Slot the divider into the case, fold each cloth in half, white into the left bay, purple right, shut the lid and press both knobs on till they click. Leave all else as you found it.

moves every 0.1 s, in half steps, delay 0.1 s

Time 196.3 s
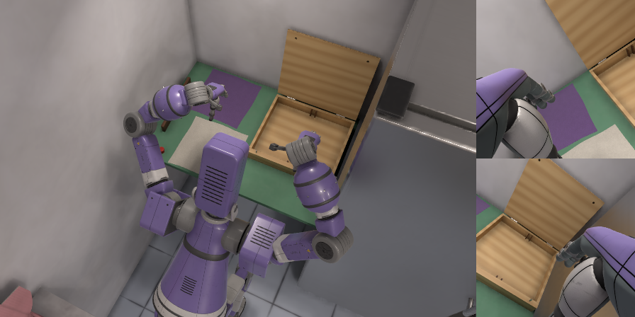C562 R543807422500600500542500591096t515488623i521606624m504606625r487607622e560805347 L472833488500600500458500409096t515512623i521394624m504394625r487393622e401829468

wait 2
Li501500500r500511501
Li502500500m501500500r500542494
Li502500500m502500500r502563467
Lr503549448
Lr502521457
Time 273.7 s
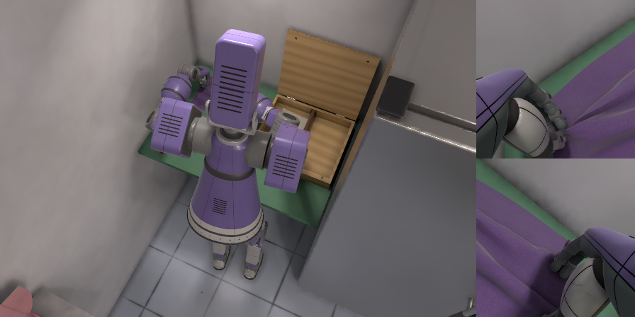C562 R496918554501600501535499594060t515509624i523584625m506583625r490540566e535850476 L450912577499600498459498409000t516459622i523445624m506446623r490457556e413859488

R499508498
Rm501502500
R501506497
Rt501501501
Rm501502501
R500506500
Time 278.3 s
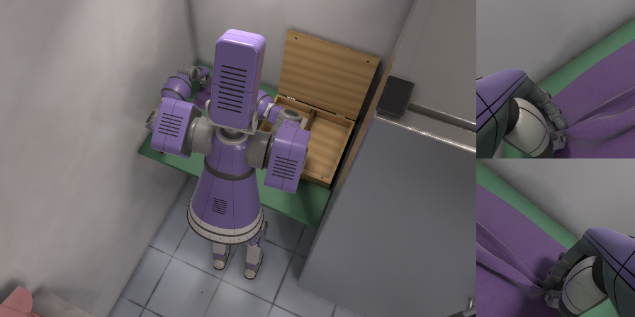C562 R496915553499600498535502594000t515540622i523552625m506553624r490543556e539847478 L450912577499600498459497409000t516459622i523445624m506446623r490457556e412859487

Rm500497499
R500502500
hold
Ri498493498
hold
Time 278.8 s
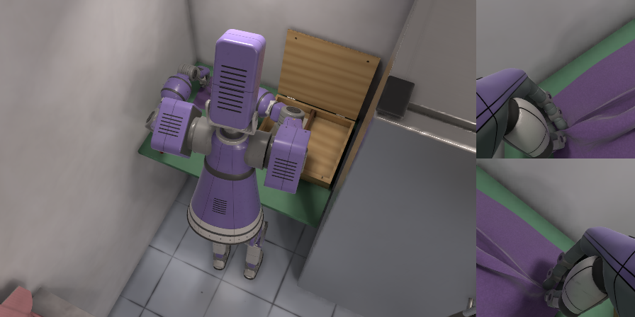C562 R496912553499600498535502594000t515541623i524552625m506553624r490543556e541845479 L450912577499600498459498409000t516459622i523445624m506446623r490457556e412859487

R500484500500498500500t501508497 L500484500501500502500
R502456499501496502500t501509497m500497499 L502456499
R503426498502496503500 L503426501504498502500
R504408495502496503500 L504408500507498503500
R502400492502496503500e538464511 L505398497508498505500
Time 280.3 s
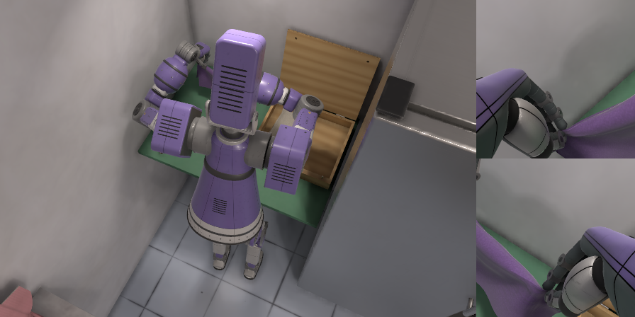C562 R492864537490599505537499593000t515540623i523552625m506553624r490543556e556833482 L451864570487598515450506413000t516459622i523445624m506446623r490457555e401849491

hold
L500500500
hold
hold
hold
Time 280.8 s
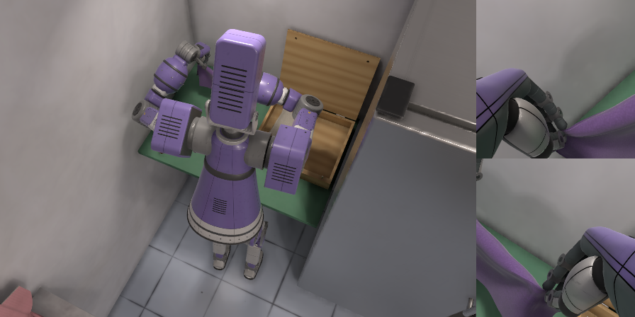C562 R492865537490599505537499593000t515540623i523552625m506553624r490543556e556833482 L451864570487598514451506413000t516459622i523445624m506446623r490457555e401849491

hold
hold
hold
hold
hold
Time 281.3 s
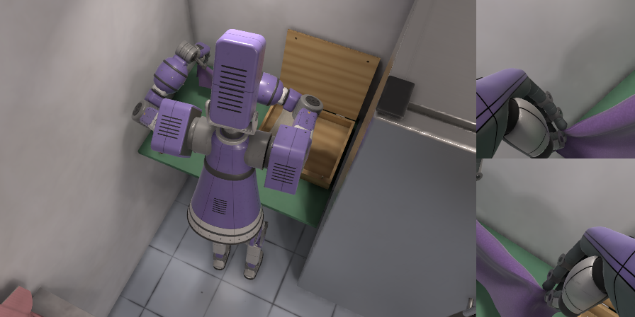C562 R492865537490599505537499593000t515540623i523552625m506553624r490543556e556833482 L451865570487598514451506413000t516459622i523445624m506446623r490457555e401849491

hold
B499501496
B498502489
B496503480
B495505472
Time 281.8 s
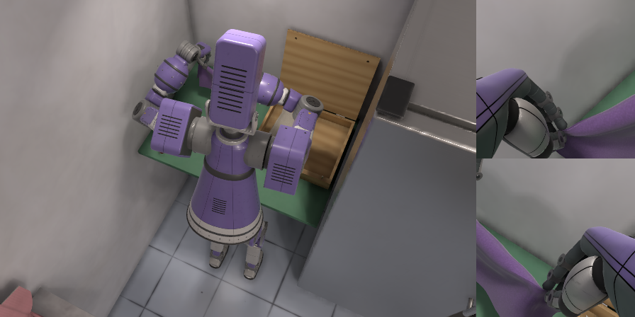C562 R494865536490599505539499592000t515540623i523552625m506553624r490543556e557833480 L454865570487598515449506414000t516459622i523445624m506446623r490457555e402849493

B493507464
B492509456
B490510448
B489511441
B488512436
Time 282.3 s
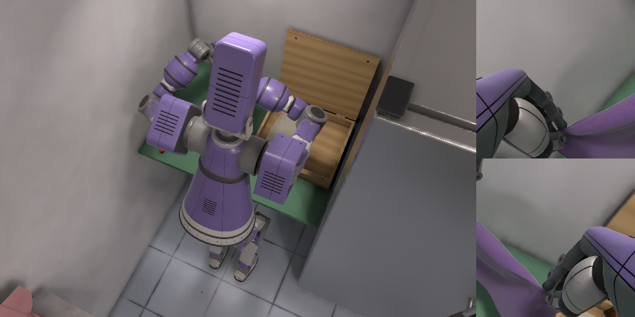C562 R504865532491599506550499586000t515540623i523552625m506553624r490543556e559833468 L469865571489598516438506422000t516459622i523445624m506446623r490457555e407849500

B488513431
B487514424
Lt500495499 B486515421
B485516417
Li500504499 B485516416
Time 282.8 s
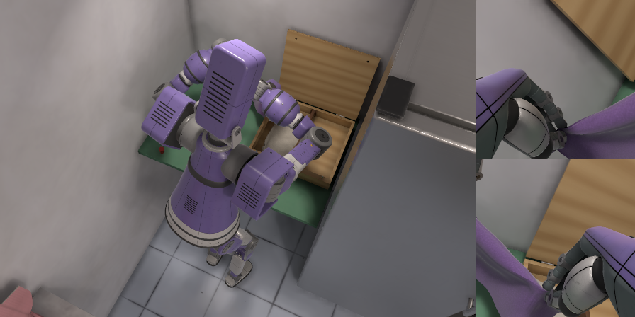C562 R525865518493599508573499568000t515540623i523552625m506553624r490543556e559833438 L502865565494598518418506443000t516459622i523445624m506445623r490457555e425849516

Lt500494498m500503499 B485517414
B485517413
Li499504499 B485517413
Lm500504499 B485516415
B485515419
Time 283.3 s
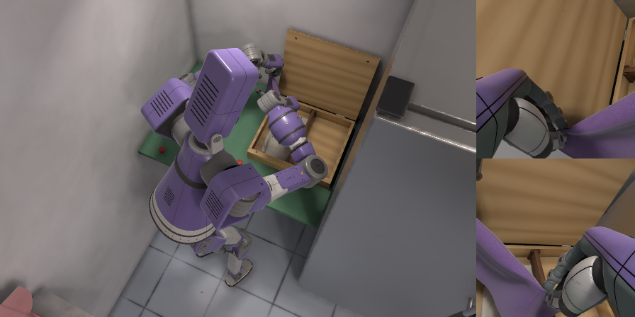C562 R540865499496599510589499545000t515540623i523552625m506553624r490543556e552833416 L532865551499598519405506468000t516459622i524445624m506446624r490457555e442849525

Lt501493498i499504499 B485515420
Ri499493497 Lt501493498i499504499 B487514426
B488514429
Li499505499m500503499 B488512435
Lt501492497i499505498 B489511440
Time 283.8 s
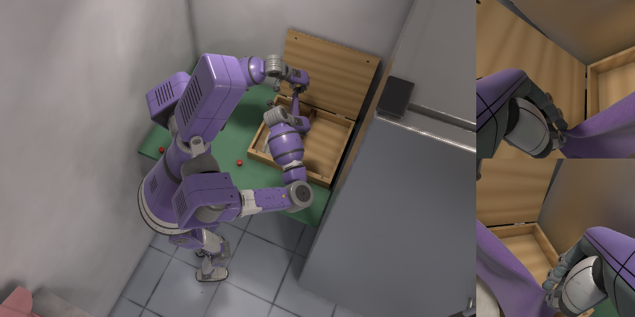C562 R550865474499599511599499516000t515540623i524551625m506553624r490543556e534833390 L557865526505598519400506498000t515459623i523446625m506447624r490457555e466849529

Lm500504498 B491509449
Li499505498 B492508456
B493507463
B494506471
B496504480
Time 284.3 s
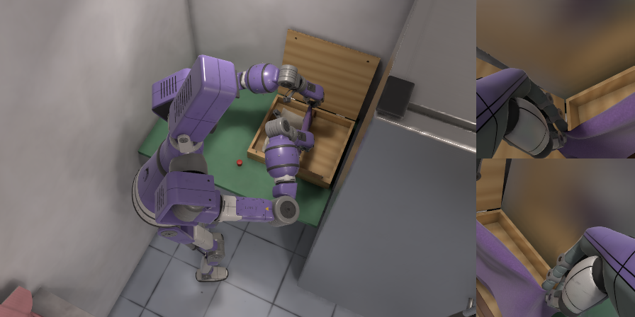C562 R552865460501599511600499500000t515541623i524551625m506553624r490543556e524833380 L568865510508598517401506514000t515459623i523446625m507447624r490457555e477849528

B498502489
hold
hold
hold
hold
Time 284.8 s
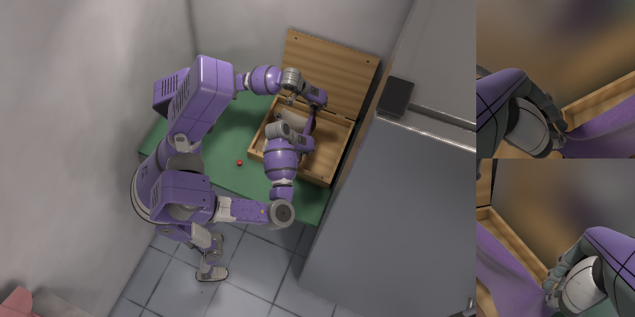C562 R552865458501599511600499497000t515541623i524551625m506553624r490543556e522833379 L570865507509598517402506517000t515459623i523446625m507447624r490457555e478849528

hold
hold
hold
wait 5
R498500504 L498500504
R486500526502504499500 L491500523500504500500
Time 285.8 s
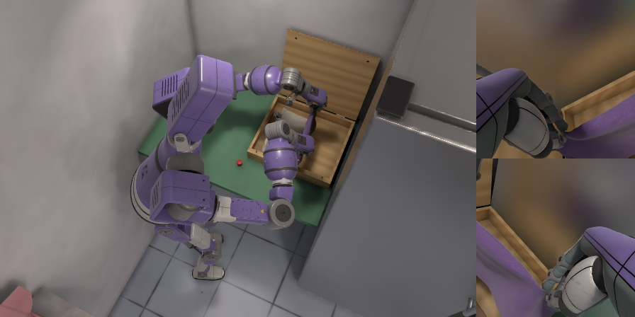C562 R552865458501599511600499497000t515541623i524551625m506553624r490543556e522833379 L570865507509598517402506517000t515459623i523446625m507447624r490457555e478849528

R472500549503508498500 L483500547498510501500
R458500575503510498500e495492574 L474502571498514501500
R453506585503510498500e500468581 L470506579497516499500
R454526584505510497500e488482581 L472528578497514499500
R461552568505510497500e474514567 L477550565498512501500
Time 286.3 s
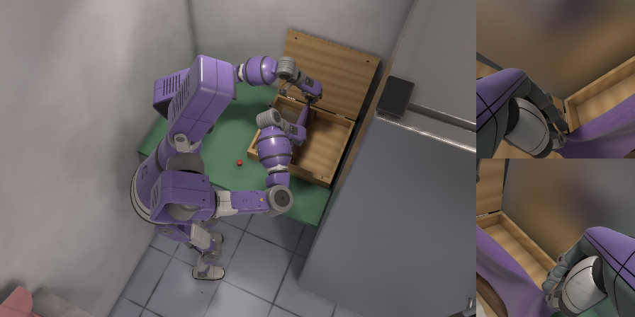C562 R544865472503599513600498490000t515541623i524551625m506553624r490543556e522831393 L565865520510598515404506526000t515459623i523446625m507447624r490457555e470845535

R478572540 L491572537
R502576511502502499500 L505576508
R529564486 L526566485
R549550476 L547550477
R558536472 L558534472
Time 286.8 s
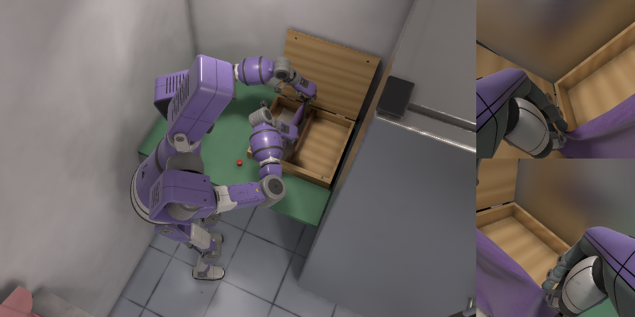C562 R543882480505599515599497486000t515540623i524551625m506553624r490543556e517838399 L566883527510599514405506531000t515459623i523446625m507447624r490457555e467849533

R562532470e510498472 L562532470
R560532471 L560532471
R558536472 L556536473
R553544475 L553542475
R550546477 L550546477
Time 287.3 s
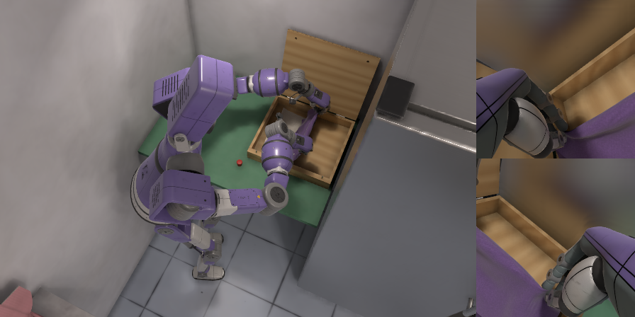C562 R559892472505599515599497486000t515540623i524551625m506553624r490543556e518839394 L581892520510599514405505531000t515459623i523446625m507447624r490457555e482852522

R544548479 L545548478
R540548481 L540548481
R539550482 L537548483
R535548484e494506509 L535548484
R529542486 L531544485
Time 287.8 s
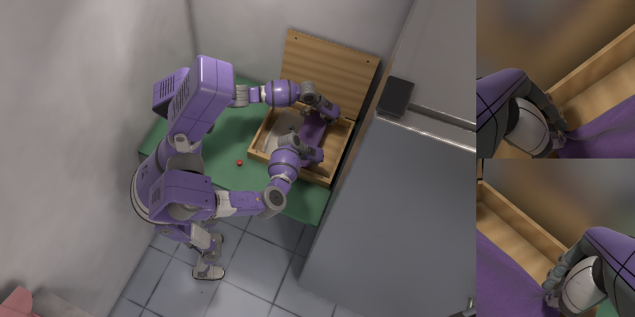C562 R570905467505599515599497486000t515540623i524551625m506553624r490543556e516841394 L592904515510599514405505531000t515459623i523446625m507447624r490457555e493852512

R527538487 L527540487
R523534488 L524532489
R521526491 L520526490
R513514494 L513514494
hold
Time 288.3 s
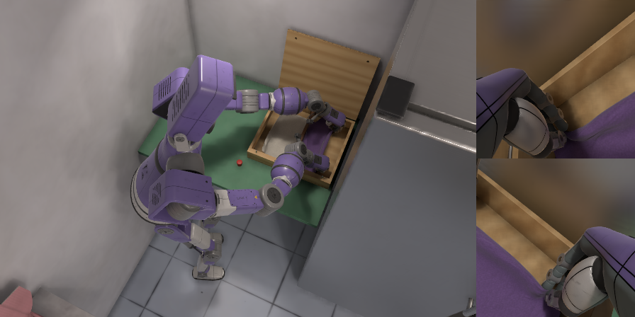C562 R576913464505599515599497486000t515540623i524551625m506553624r490543556e515843396 L598913512510599514405506531000t515459623i523446625m507447624r490457555e500849505

hold
hold
R500500500
hold
hold
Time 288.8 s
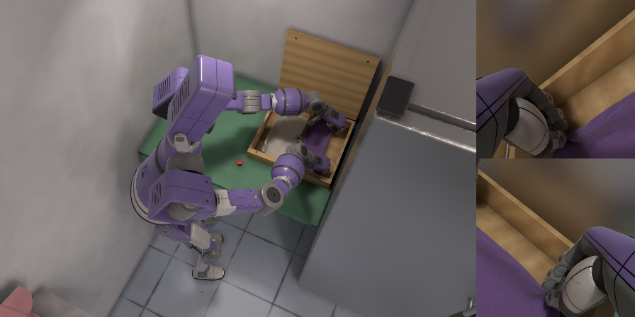C562 R576914464505599515599497486000t515540623i524551625m506553624r490543556e514843397 L599913511511598514405506531000t515459623i523446625m507447624r490457555e501849504

hold
hold
R504500500t501508498i498495498m500498499 L503500498500502500500t501493498i499504499m499503499r500500501
R508500497t501501500i499501500m500503500r500499504 L508500497t500500499i500499499m499498500r500501504
R509500496t500493501i500509500m500509501r500499506 L511500495t500507501i501493500m500491501r500500507
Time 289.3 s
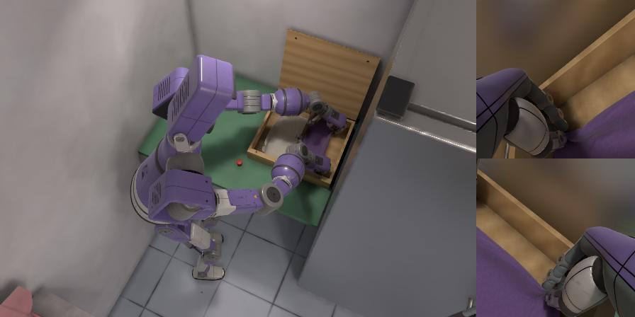C562 R577914464505599515599497486000t515541623i524552625m506553624r490543556e514843397 L599913511511598514405506532000t515459623i523446625m506447624r490457556e501848504

R511500495t500489501i500512500m500510501r500498508 L511500495t500511501i501490500m500489501r500502508
R511498495t500490501r500498506 L510500494t500510502r500502506
R510494494500502500500r500499504 L511496495
R513492491m501505501 L511492495
R515488490m501505501 L511488495r500500501
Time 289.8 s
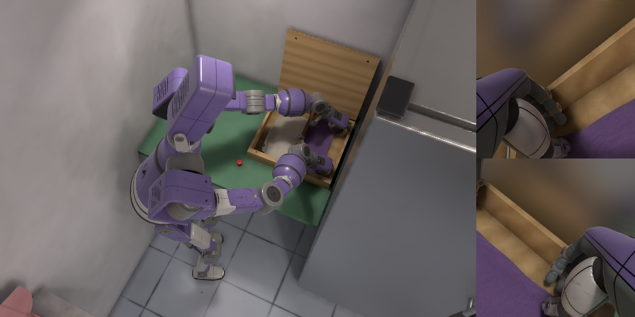C562 R579913463505599515599497485017t515530624i524564625m506560624r490540566e515842397 L602913510511598514405506532019t515470624i524436625m506437625r490460565e505845501

R518482491m500507501 L513482494
R517480489m500508502 L513478494
R517476489 L513476494
R517472489m500509503 L515470493m501496502
R517464489m500510503 L512464492
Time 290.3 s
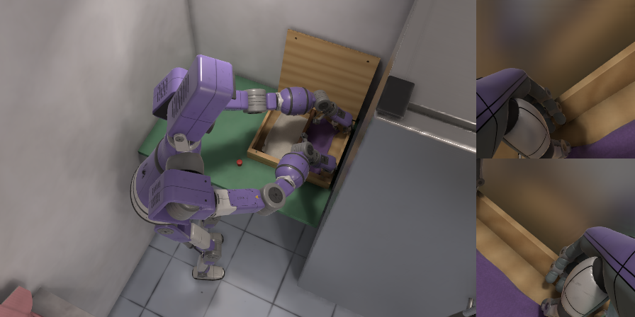C562 R582907462506599515599497485019t515530624i524564625m506562625r490540566e517840395 L605907509511598514405506532020t515471625i524436625m506436625r490460566e507843501

R513458491m500508502e518476484 L509458496m500499501
R503450498m500501500 L502452499m500501500
R497450502m500496499 L498450501m500501499
R497466502m500495499 L495468503
Rm500496499
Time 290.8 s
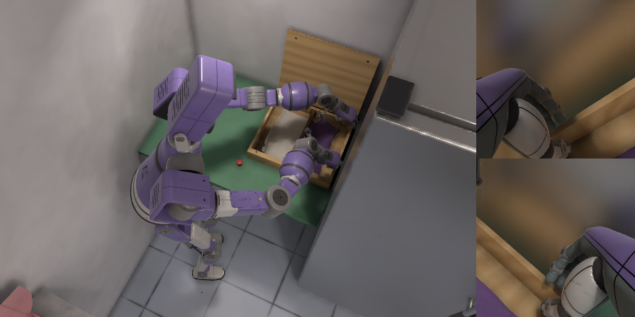C562 R583896461506599515599497485021t515530624i524564625m506566626r490540566e520835391 L606896508511598514405506532020t515471625i524436625m507436625r490460566e505843505

hold
hold
R485482507 L487480506
R468464516 L468462513
R447458525 L445458526
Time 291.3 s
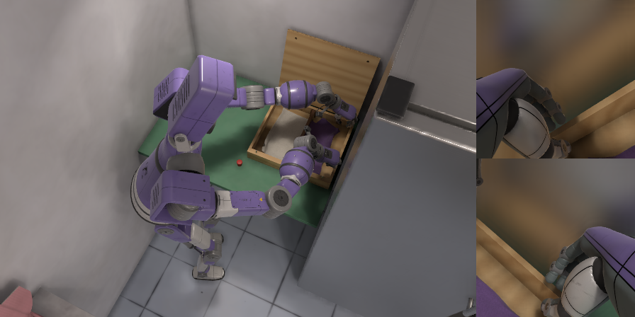C562 R580892462505599515599497485020t515530624i524564625m506564625r490540566e521834390 L603892509511598514405506532020t515471625i524436625m507436625r490460566e502845508

R430468531498498501500e503496501 L429468534497500499500
R417484537e497502509 L418484539
R408494542e491510520 L410496541
R408502542e486516526 L407502541
R407502543500500500500e483518532 L406504542
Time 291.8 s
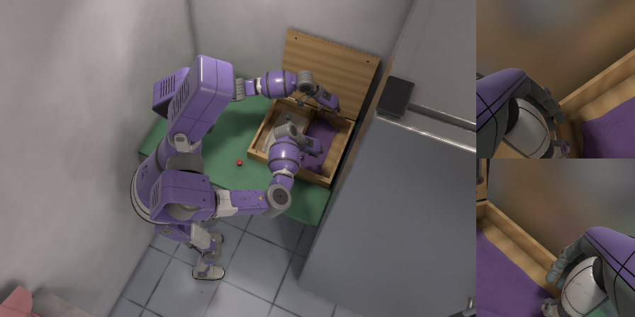C562 R559888472505599515599497486020t515530624i524564625m506564625r490540566e520836393 L582888519512598513405507532020t515471625i524436625m507436625r490460566e481851524

R408502542e481516536 L408502542
R410502541e480516539 L410502541
R418502536e479514537 L420502538
R430502531e479512535 L431502533
R447502525e483508530 L447500525
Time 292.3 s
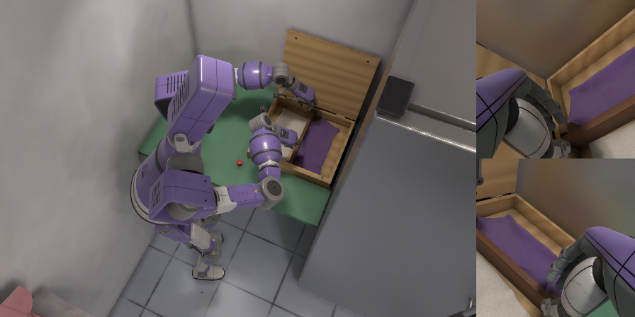C562 R537888482506599515599497486020t515530624i524564625m506564625r490540566e514839403 L560888529512598513405507532020t515471625i524436625m507436625r490460566e459849535

R460502519 L460502519
R479500511 L478500510
L492500503
R500500500
hold
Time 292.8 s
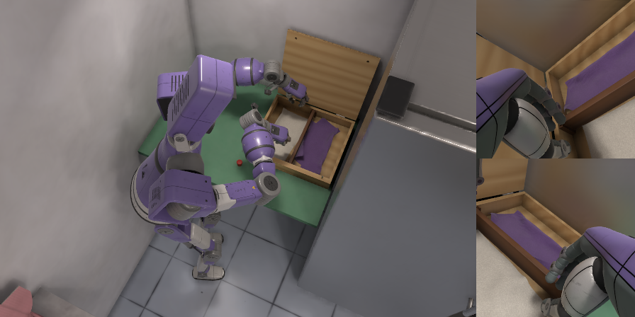C562 R532888485505599515599497486020t515530624i524564625m506564625r490540566e513840406 L554888532511599513405507532020t515471625i524436625m507436625r490460566e453847537

R503502498t500497500i500503500m500503500 L504502500t500503500i500497500m500497500
R524510489498500501500t500491500i500509500m500509500 L521510489498498504500t500508500i500491500m500491500
R551518476494502502500t500486500i500513500m500514500 L544518476496498505500t500513500i500487501m500486500
R575526466491504504500t500485500i500514500m500515500 L565526465493498507500t500516500i500484500m500484500
R588530460491504504500e516488480 L577530460491496508500t500514500i500486500m500487500
